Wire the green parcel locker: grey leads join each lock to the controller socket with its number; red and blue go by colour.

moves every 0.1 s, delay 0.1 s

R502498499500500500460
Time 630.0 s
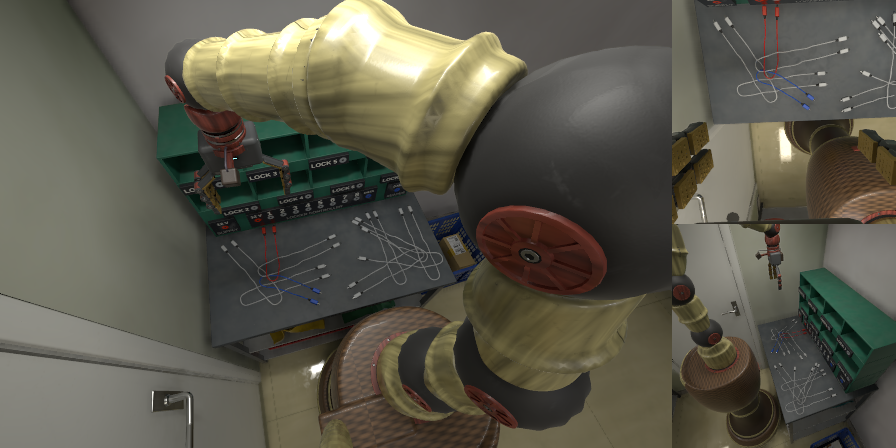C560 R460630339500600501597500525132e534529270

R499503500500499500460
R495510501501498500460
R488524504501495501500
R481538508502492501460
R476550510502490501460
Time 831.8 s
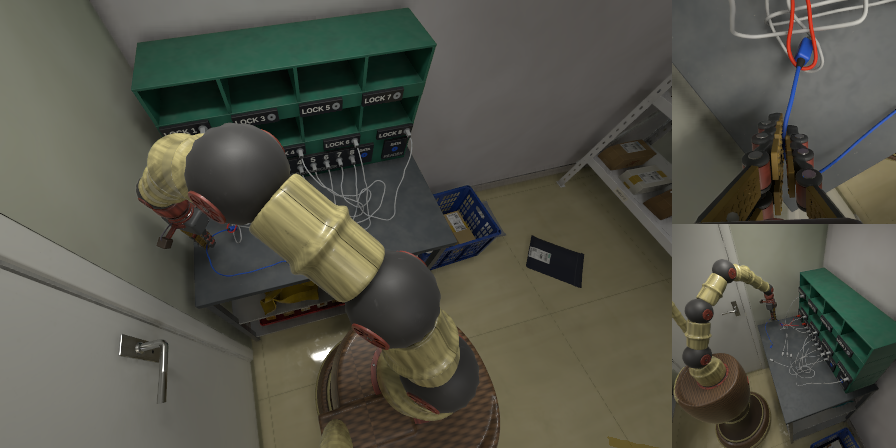C560 R410700348501600505595501470000e479565301

hold
R502496501497503501500
R502492503493507503500
R504487508487513506500
R505483510483518508500
R506481512480521511500
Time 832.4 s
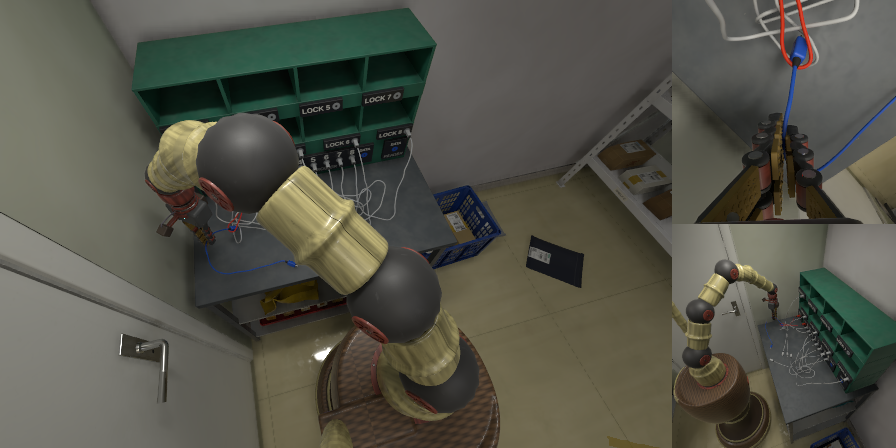C560 R411697351495600493590501457000e482565304

R505480512480522513500
R505479512481522515500
R505479512482522516500
R505479512483522517500
R504481512485521517500
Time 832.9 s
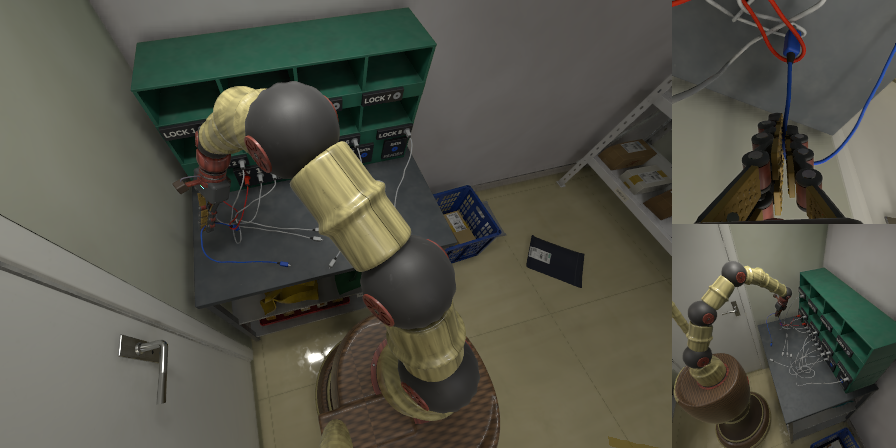C560 R412687357464588469567501426000e493564315

R504484510489516514500
R503489506494510510500
R502494502497505505500
R501497500499502502500
hold
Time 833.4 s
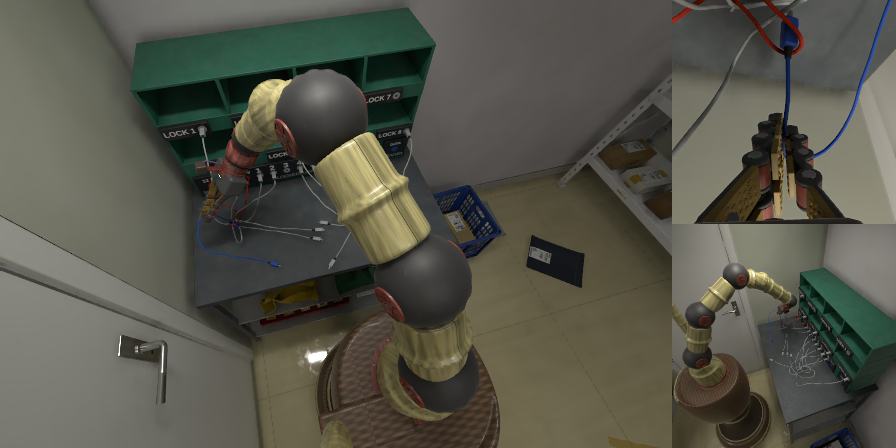C560 R413682361442575467550501414000e501562319

hold
hold
hold
hold
hold
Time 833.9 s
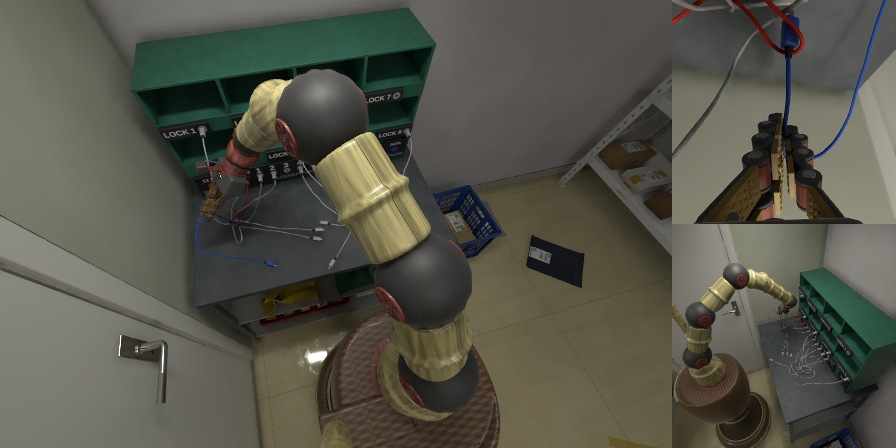C560 R413682361442575467550501414000e501562319

hold
R504498498501499504500
R507497497504499508500
R513496495507498515500
R517494494510497522500
R520493495512496526500
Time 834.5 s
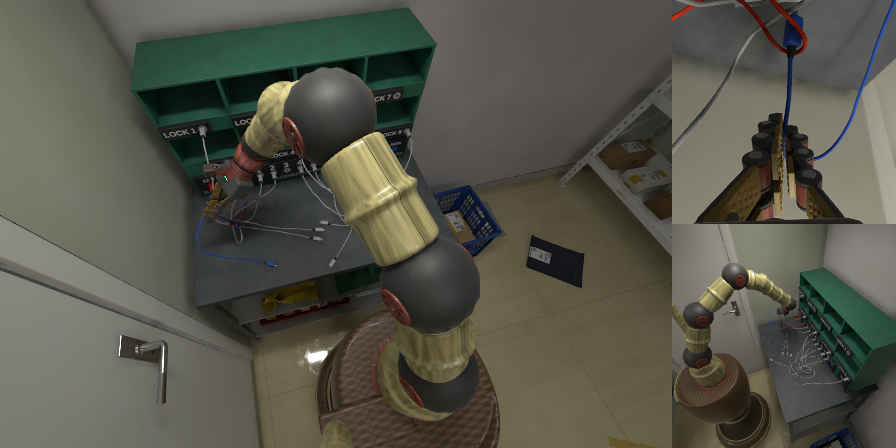C560 R415682360435569470551511415000e505561318

R518492496512496525500
R513489498509497519500
R509486499505498512500
R505478501
R503474501
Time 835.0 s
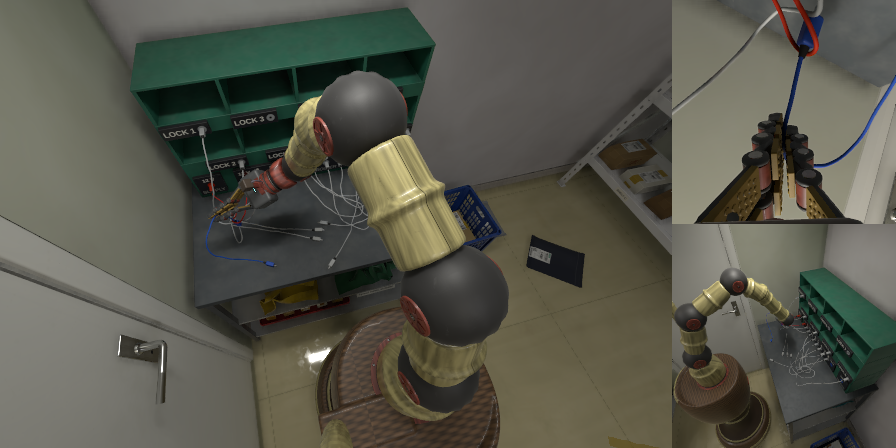C560 R422677358415547476546543422000e513563318

R501473502
R501480501500500500500
R500488501
hold
R501498499
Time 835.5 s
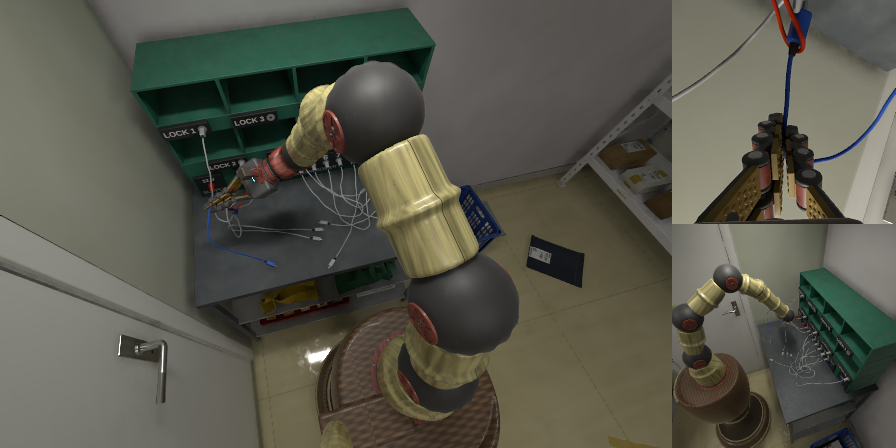C560 R423668360415546476545544422000e515558315

hold
hold
hold
hold
hold
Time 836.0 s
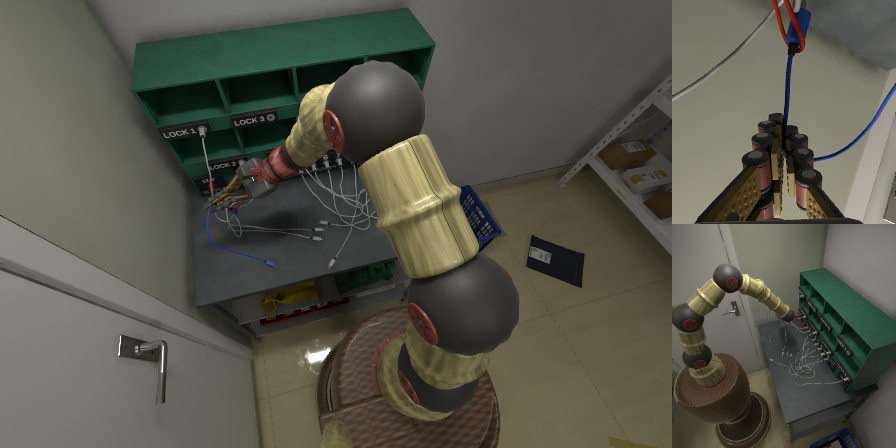C560 R423668359415546476546543422000e515558315

hold
R505498497504496503500
R509499496508492506500
R514501493513486511500
R517503491518482514500
R516507489525483506500
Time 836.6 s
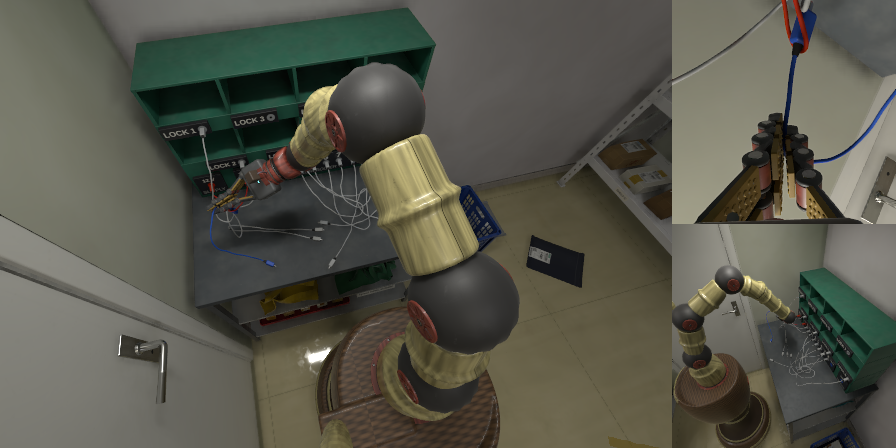C560 R425668358414542471550555433000e516560317

R512509487531489497500
R507509485537493494500
R505512485539495496500
R502513491539497499500
R501514496539497501500
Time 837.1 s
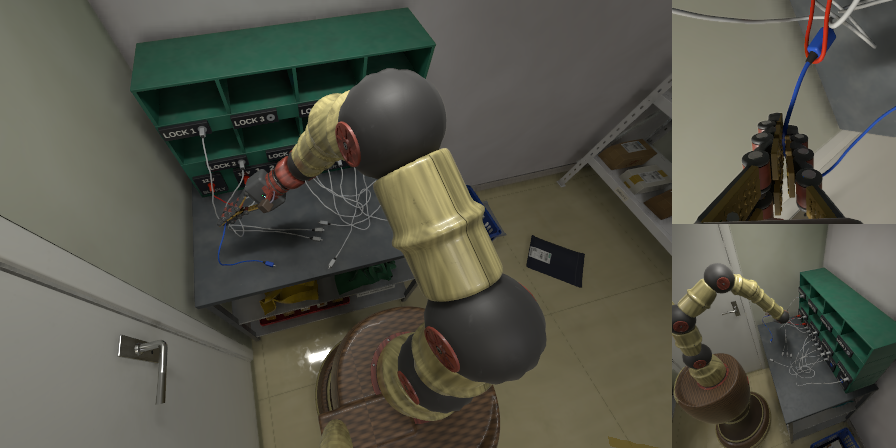C560 R430674352420557481559579483000e519555306

R501514501538498501500
R501513504535499500500
R501509505527500500500
R501505504518500501500
R501502503509500501500
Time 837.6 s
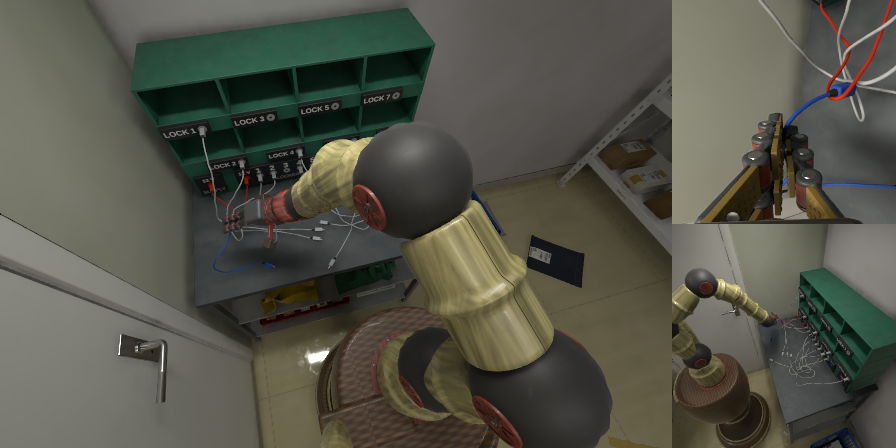C560 R430681353420557516559573536000e523559290

hold
hold
R501497499
hold
hold
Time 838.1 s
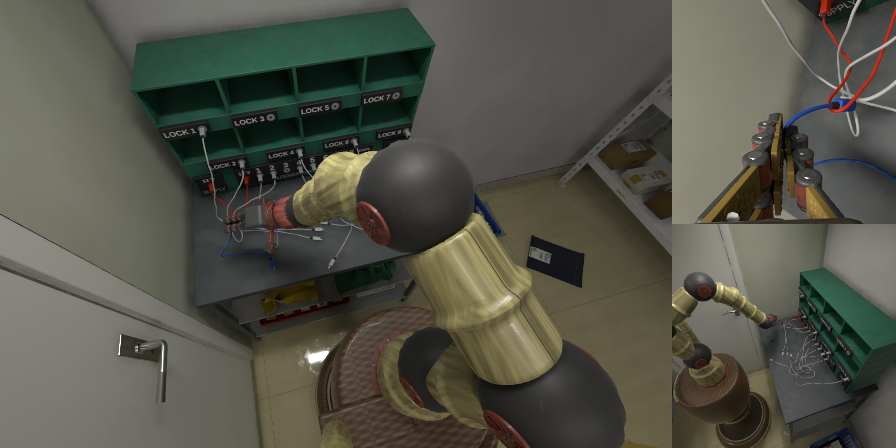C560 R430682353419556519558571539000e523560289

hold
hold
R502497500500497498500
R503495501498494494500
R504492504496489488500
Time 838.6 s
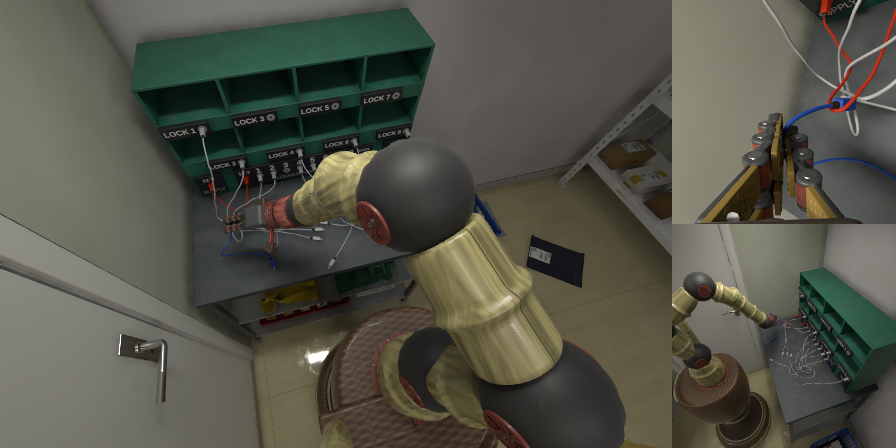C560 R430682354420557517558571540000e523560290

R506492505495485483500
R508491507495482481500
R509491507496481480500
R510491507497480480500
R510492506501476481500
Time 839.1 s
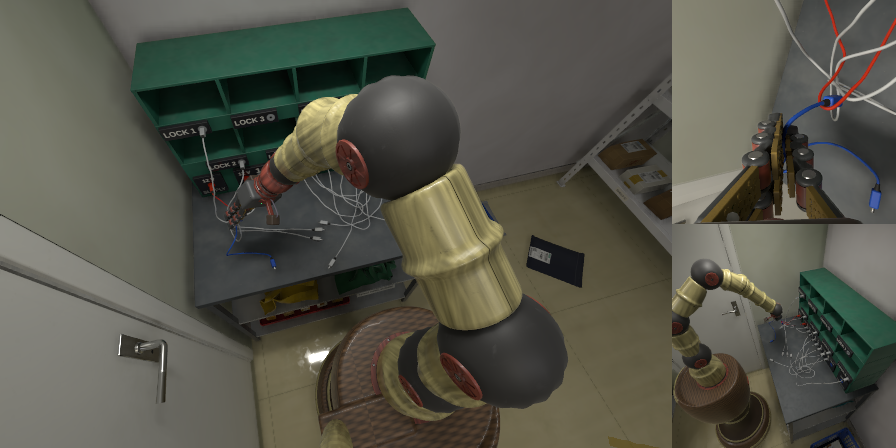C560 R433678357440579491564555553000e516550301

R511494506504472482500
R510495506507469483500
R510495507509469484500
R508494508510468485500
R508494508511468487500
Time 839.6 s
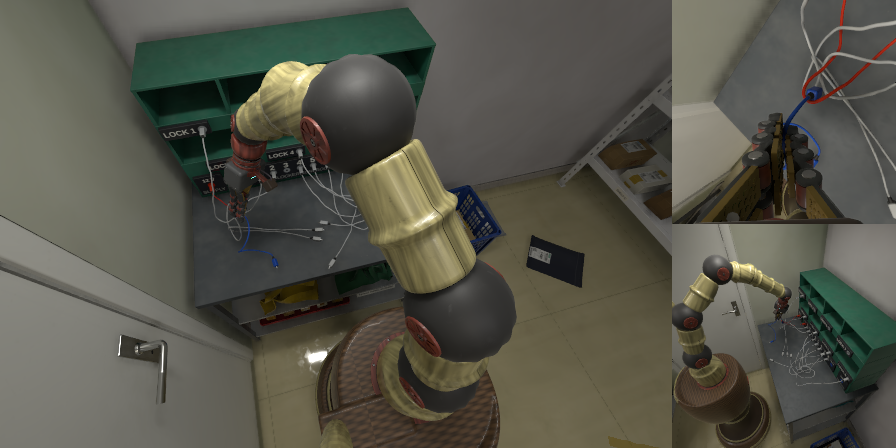C560 R437676360471593479546533582000e509551306

R507494509511467490500
R506495510511466494500
R506495512510465497500
R505495512510466498500
R504495512509468499500
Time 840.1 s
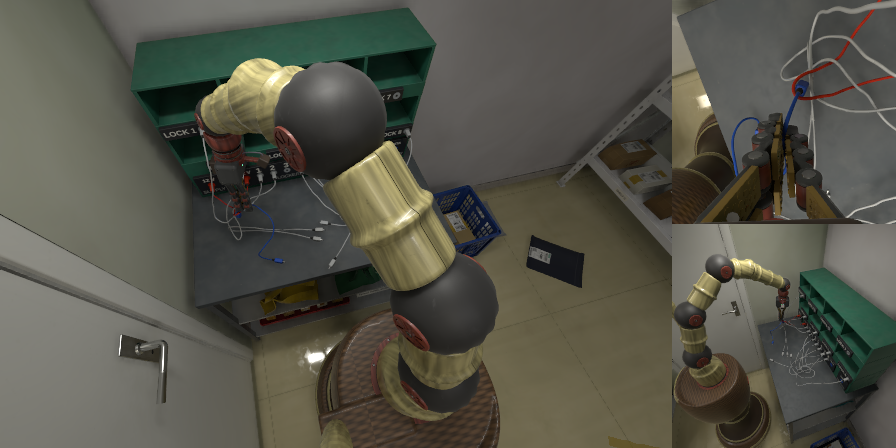C560 R440674366496599489494511599000e504552306

R503496510508472500500
R502497507506479501500
R502497504504487501500
R502497502502494501500
R501497500501498500500
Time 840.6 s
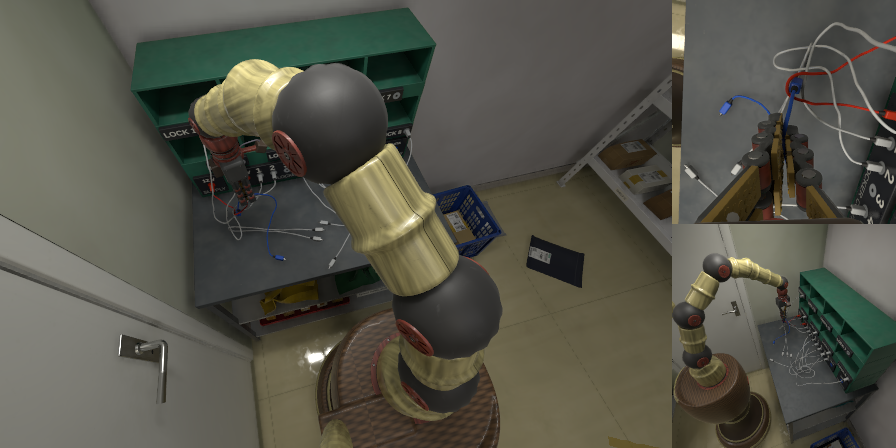C560 R441673371499600500453500588000e504551304

hold
R501498499
hold
hold
hold
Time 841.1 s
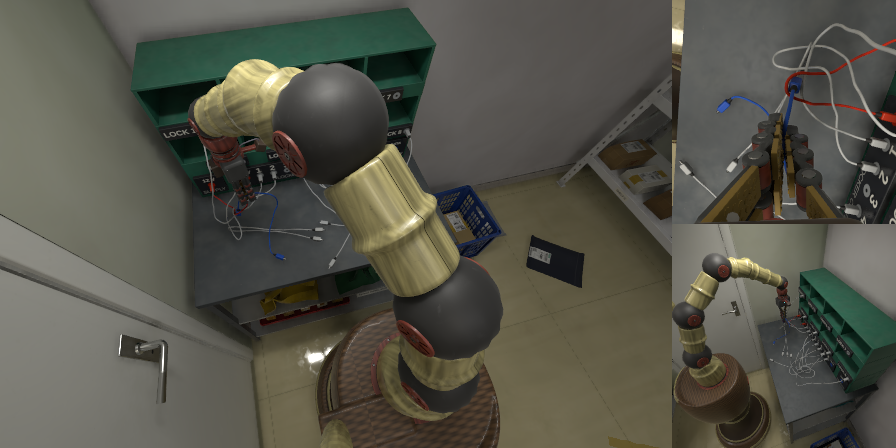C560 R441673371500600501451499587000e504551303

hold
hold
hold
hold
hold
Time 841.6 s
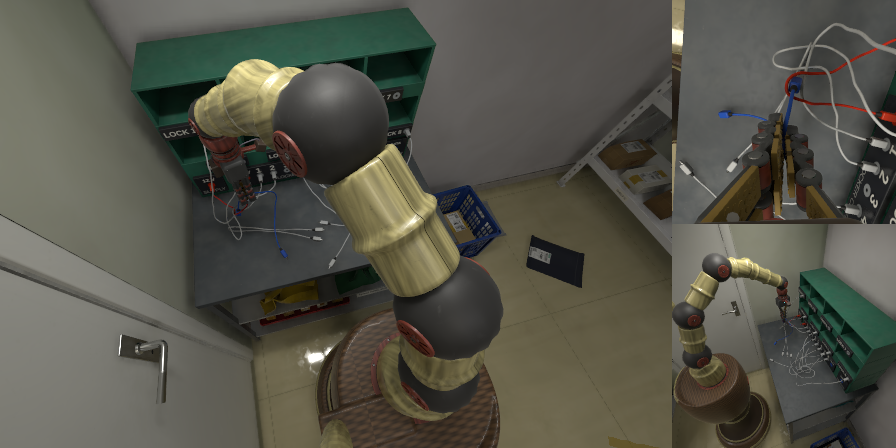C560 R441673371500600501451499587000e504551303

hold
hold
hold
hold
hold
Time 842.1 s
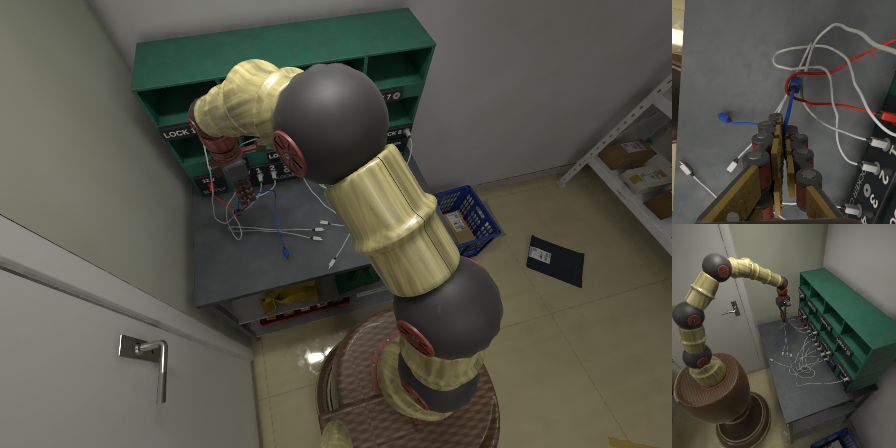C560 R441673371500600501451499587000e504551303

hold
hold
hold
hold
R500501498500504501500
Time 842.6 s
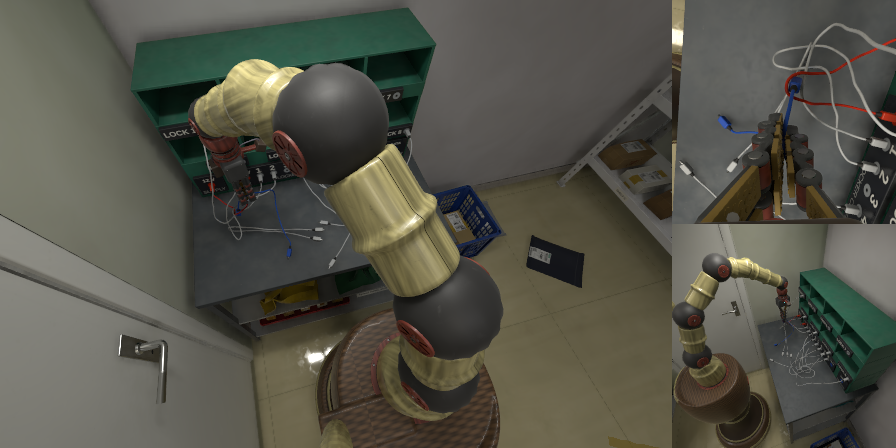C560 R441673371500600501451499587000e504551303

R499505497500510501500
R497512496500518500500
R495518495500526500500
R494522494500531500500
R494523493500534500500
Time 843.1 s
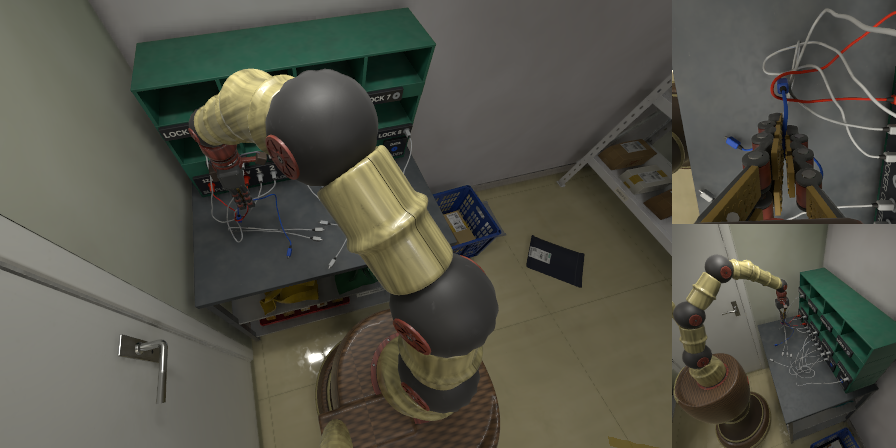C560 R439679369499600501479499598000e502553304

R494523493500534500500
R494523493500534501500
R494522492500534501500
R495521492500532501500
R496517492500526501500
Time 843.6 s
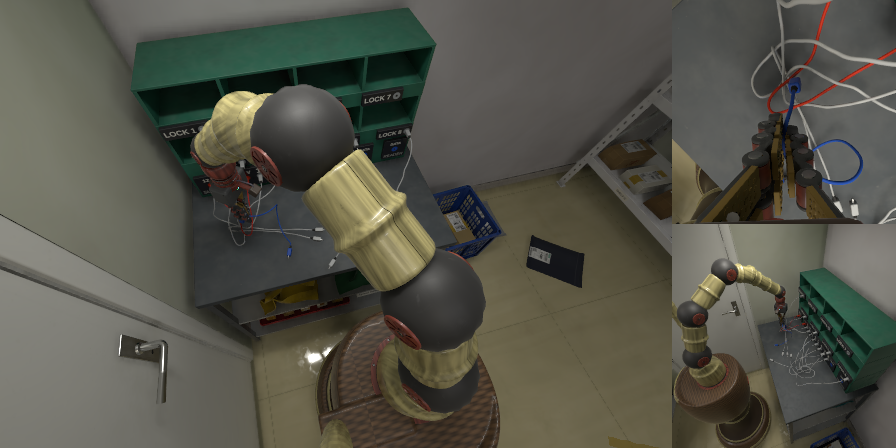C560 R435692366499600501538500592000e496559307

R498514492500519501500
R498512490501514501500
R499512489501512501500
R499512488501511502500
R500512489501510502500
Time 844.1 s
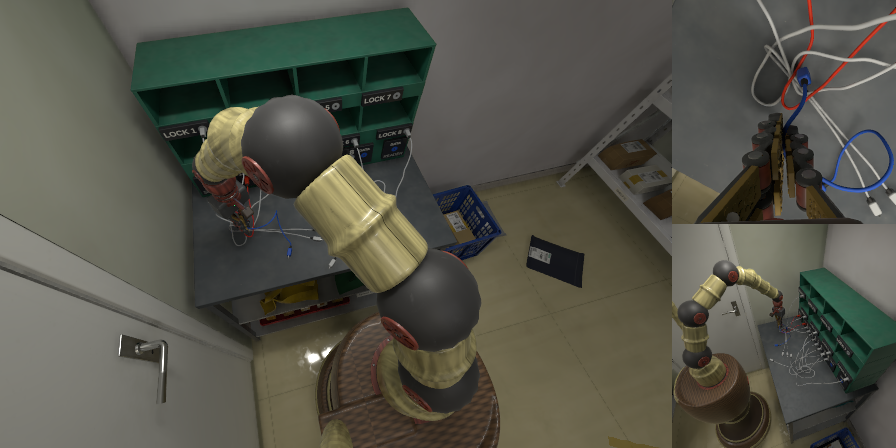C560 R433701361498600502566500575000e493562307

R500512490501508502500
R500512491501506501500
R500512492501505501500
R500512492501504501500
R500512493500503501500
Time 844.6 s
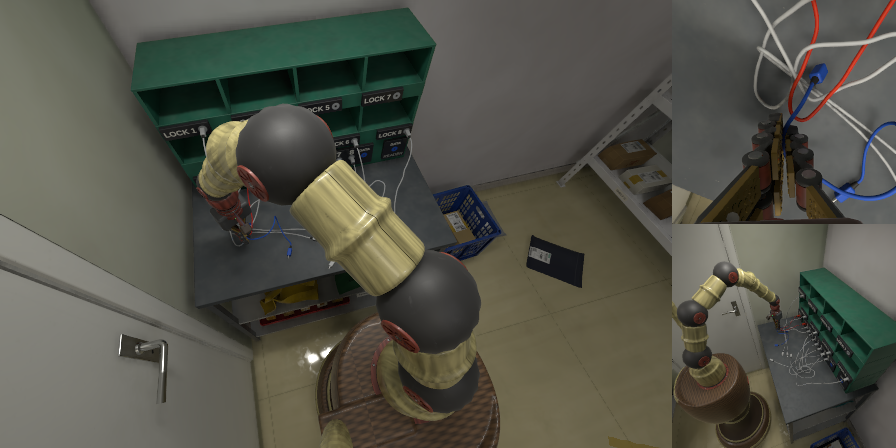C560 R433707357496600504574500568000e492564306

R500512494500503500500
R500512495500503500500
R500510495501503501500
R501505496
hold
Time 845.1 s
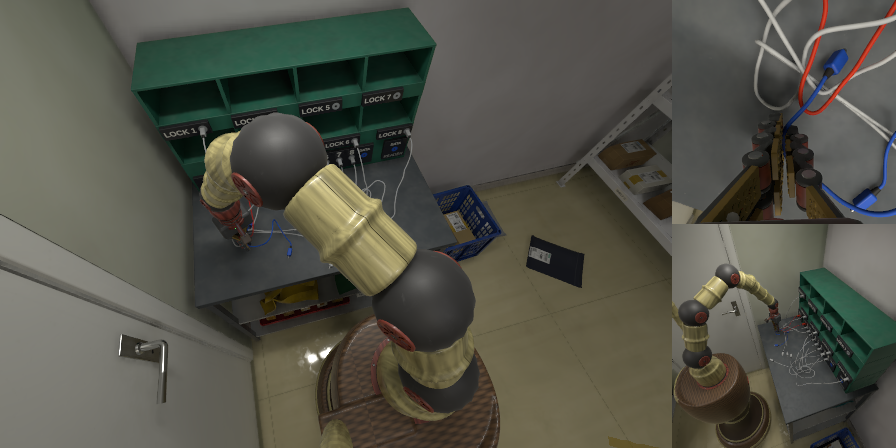C560 R432714355496600504577500563000e489567306

hold
hold
hold
hold
R501498500
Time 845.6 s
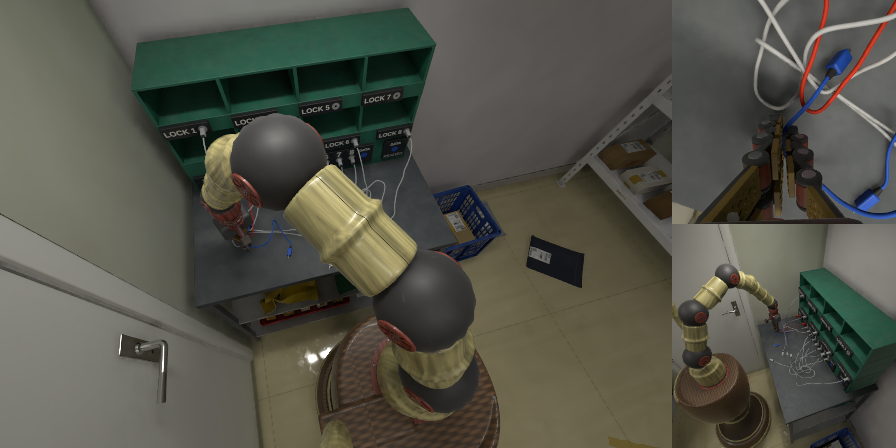C560 R432714355496600505577500563000e489567306

R500498500
hold
hold
hold
hold
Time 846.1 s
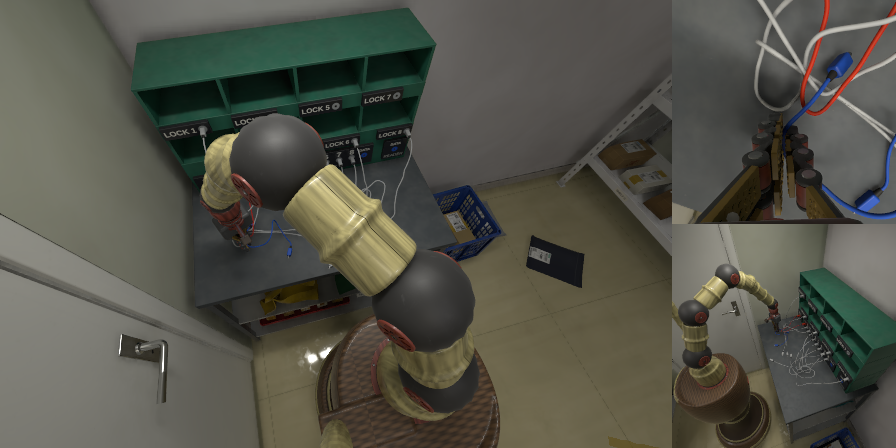C560 R432714355496600505577500564000e489567306

R502498499500500500512
hold
hold
hold
hold
hold
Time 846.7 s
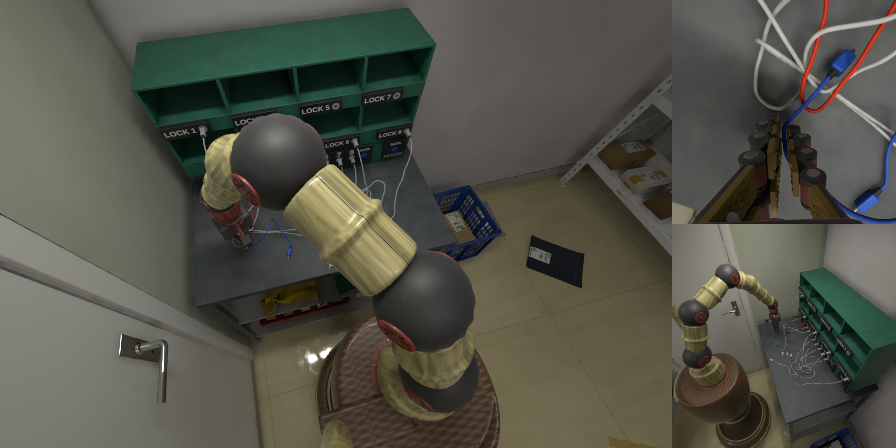C560 R432714355496600505577500564008e489567306

hold
hold
R501494500
R501486500
R501477501
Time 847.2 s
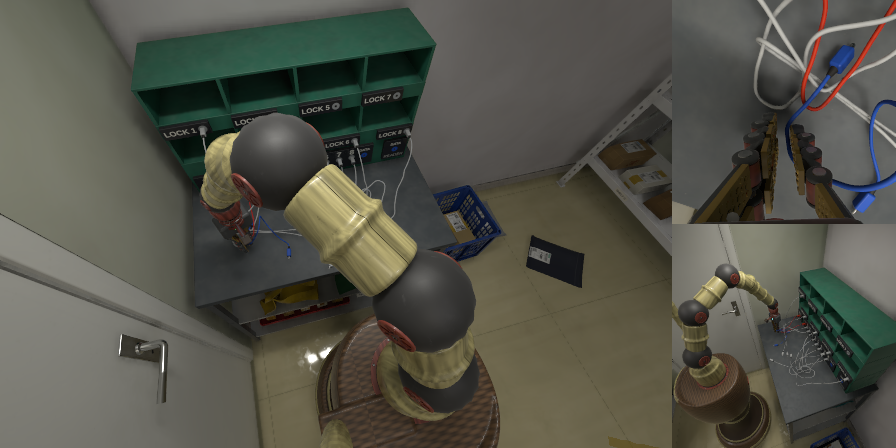C560 R432713355496600505577500564012e489567306

R501470504500501500500
R501472509500506500500
R500479515502515501500
R501488522503525501500
R501493529504533502500
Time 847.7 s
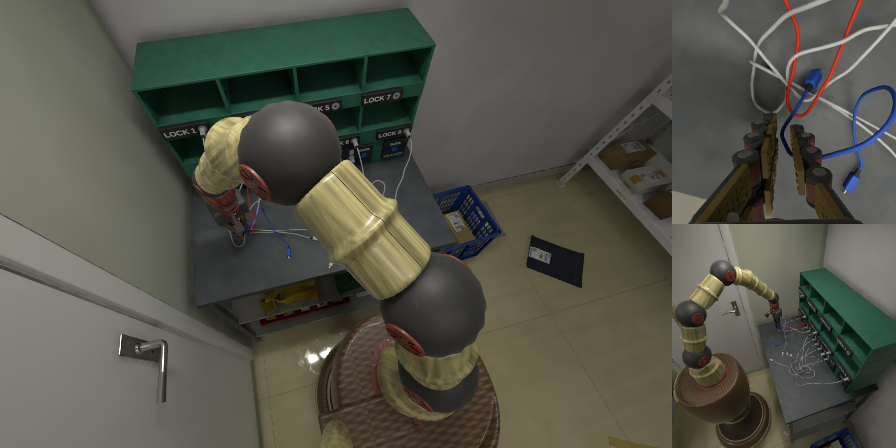C560 R432701361496600508588500547012e493561305

R501494534504536502500
R501494535505536501500
R502495530504530500500
R502496520503521500500
R502497510502512500500
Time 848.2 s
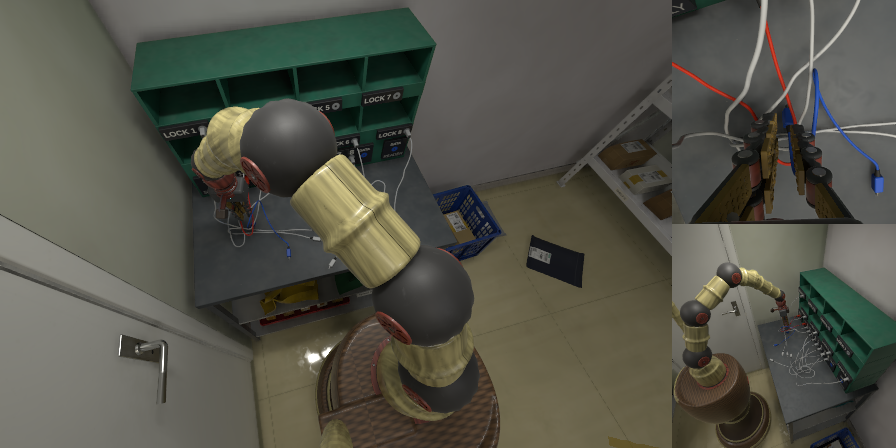C560 R432700376500599514600500497012e492565309

R501497503
R501498500
hold
hold
R500493498
R498487496499501500515
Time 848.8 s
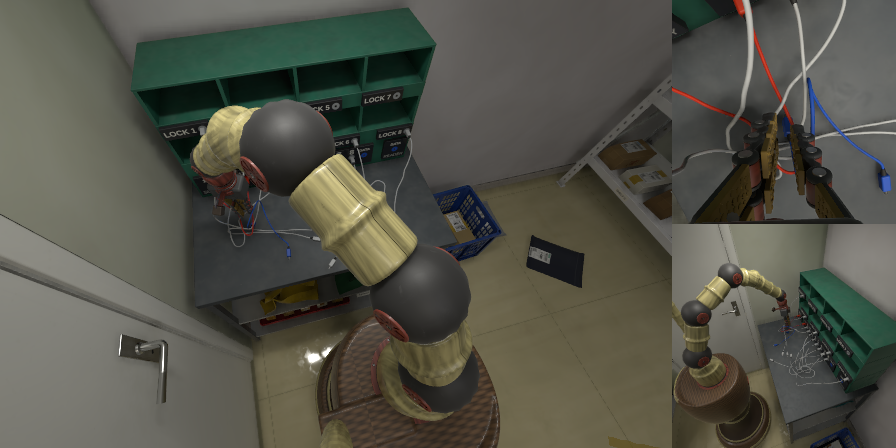C560 R432699378501599515599500490012e491566310

R497479494498502501500
R500476491497504501500
R507479487496506501500
R515486484495508501500
R516492486495507501500
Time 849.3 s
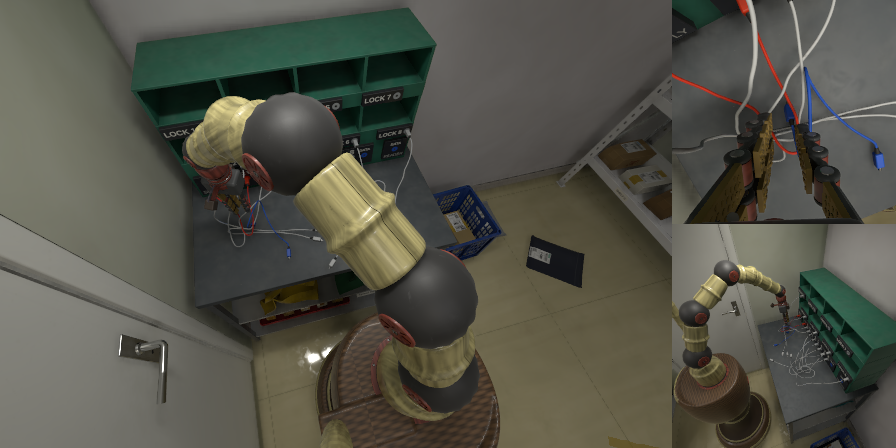C560 R432691374501599512599501485026e494561307

R513494489496505500500
R507497494498503500500
hold
R502499499
hold
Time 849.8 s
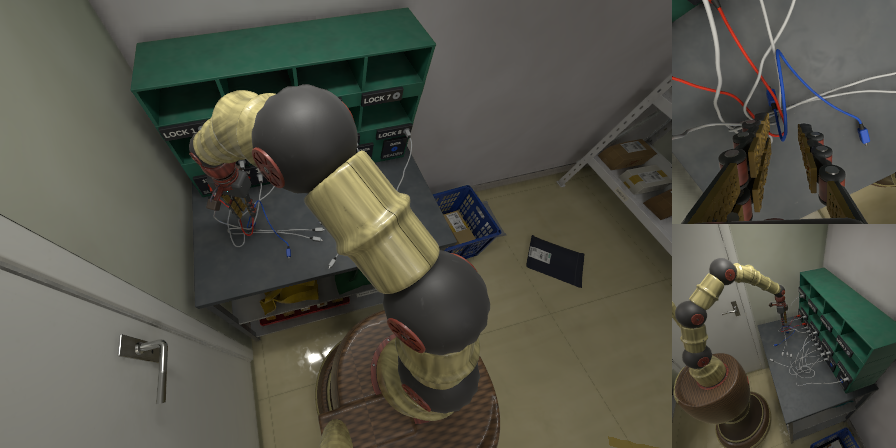C560 R436689370501600507597501477027e497558306

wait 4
R502498499
hold
hold
hold
R501503500499500500490
R501509501
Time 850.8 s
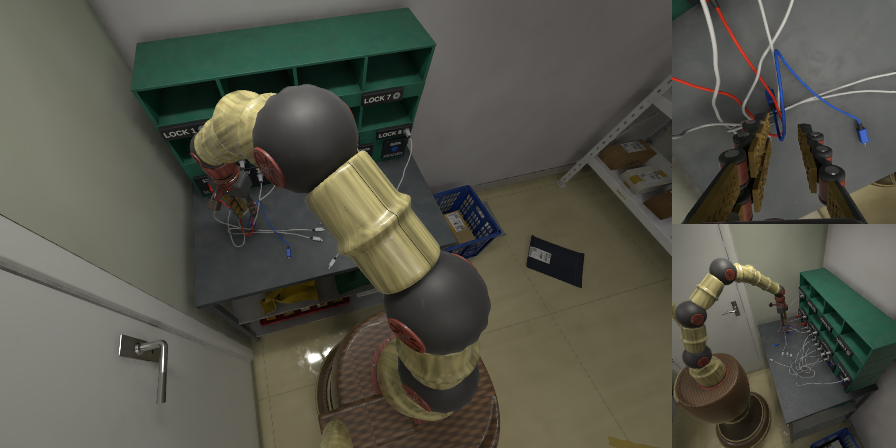C560 R437689370501600506597501477027e497558306

R502515501
R502516501
R502515500
R502512500
R501506500
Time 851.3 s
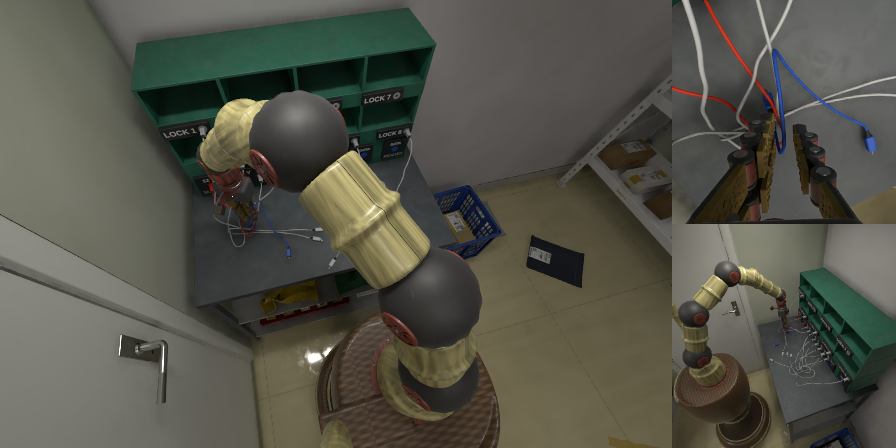C560 R437698370501600505597500477017e495562309

hold
R501498499
R502498499500501500482
hold
hold
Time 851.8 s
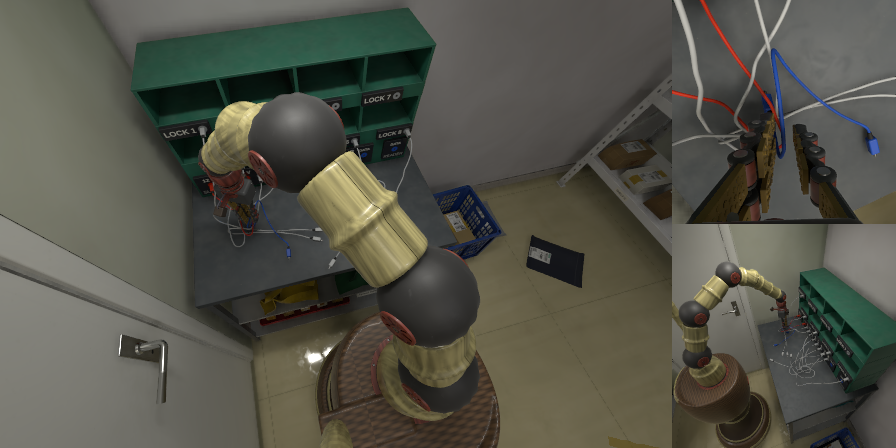C560 R437699371501600505597500476017e494563309

R501498499
hold
hold
hold
hold
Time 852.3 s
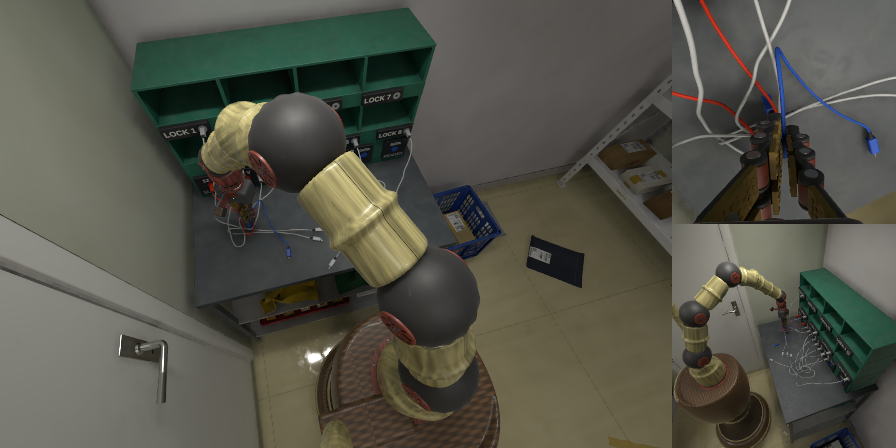C560 R437699370501600505597500476002e494563309

hold
hold
hold
hold
hold
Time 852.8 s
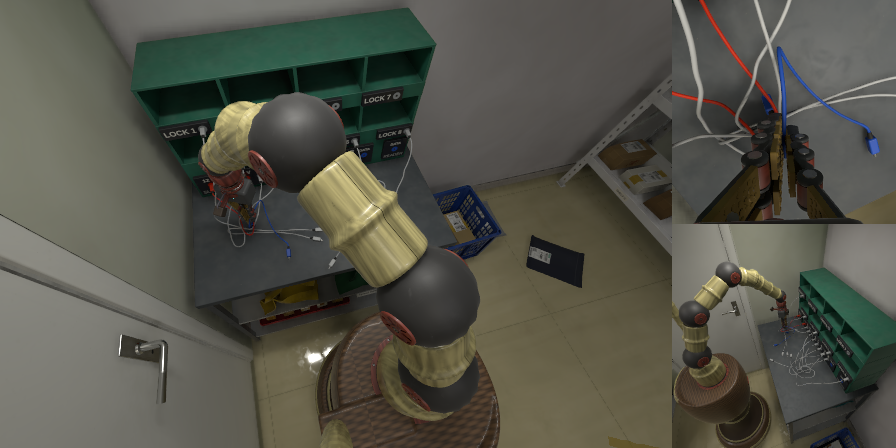C560 R437699370501600505597500476001e494563309

R498497501
R496495503
R494494505
R493494506
R493493506
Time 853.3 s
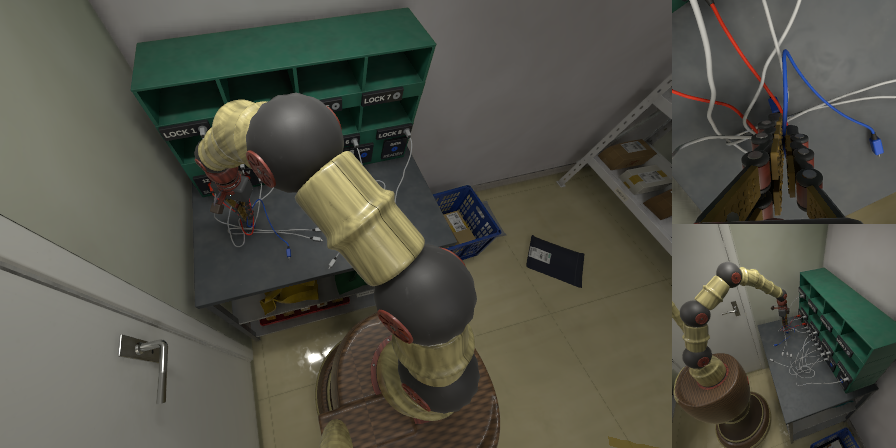C560 R435697373501600505597500476001e493564310

R494491506
R497490505
R499488504
R500486503
R500483502
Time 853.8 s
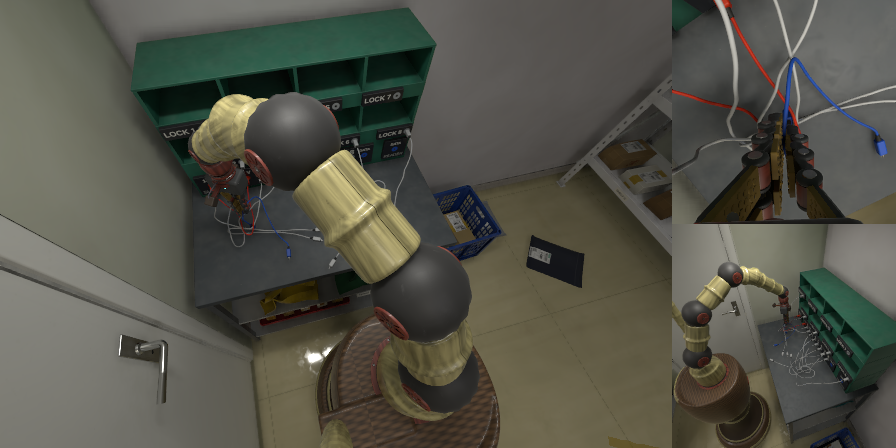C560 R433693375501600505597500476001e493564311

R500479500
R501476499
R501474499
R502476498
R502478499
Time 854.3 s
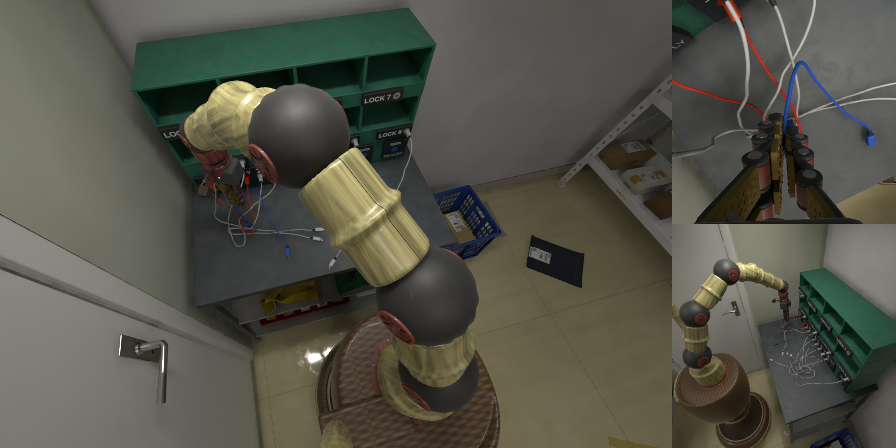C560 R432682375501600505597500476001e496559308

R502481499
R501488499
R501495499
hold
hold
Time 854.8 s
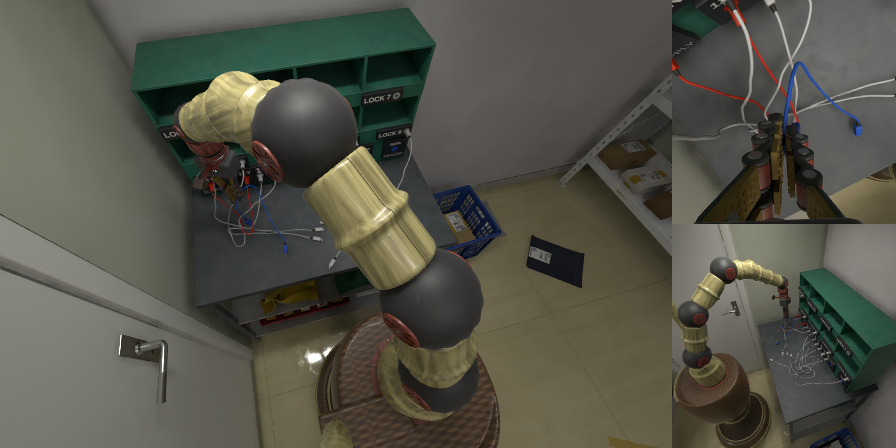C560 R432677375501600505597500476001e497557307

hold
hold
hold
hold
hold
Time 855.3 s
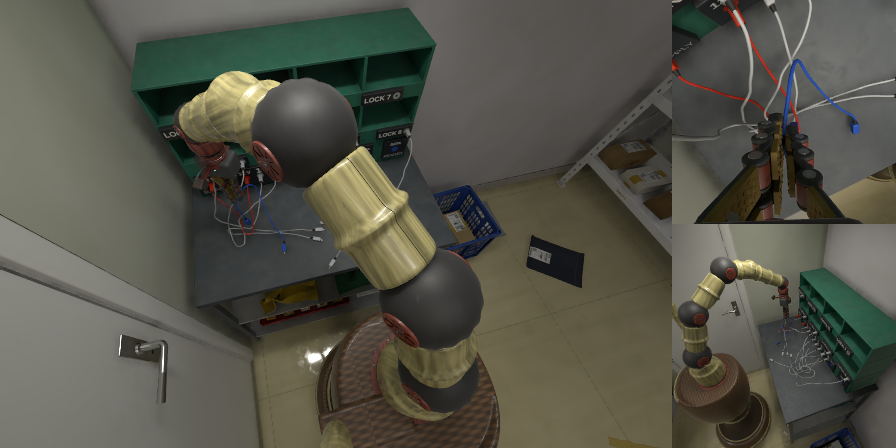C560 R432677375501600505597500476001e497557307

R506493495500496501500
R513487490500492501500
R524476483500485500500
R531469476500480500500
R535465473500477500500
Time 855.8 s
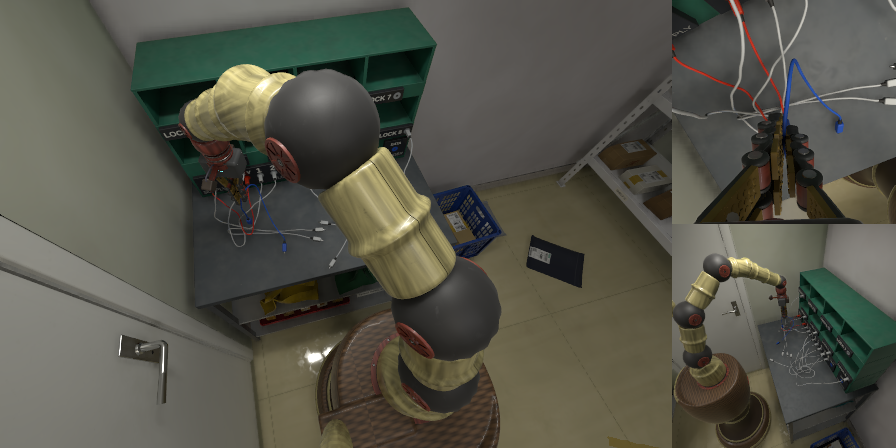C560 R440670369499600506600501495001e506549299

R537465472500476500500
R538465473500476500500
R539466475499476499500
R540468477499474499500
R541470480499472499500
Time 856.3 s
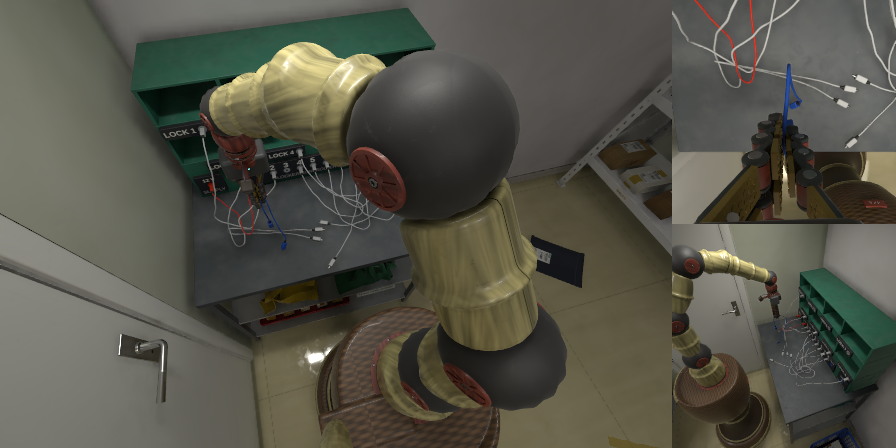C560 R457655357497600506595501533001e520539286

R542471481500470499500
R543472483500470499500
R545474485499470499500
R547477489499469499500
R550483494500469499500
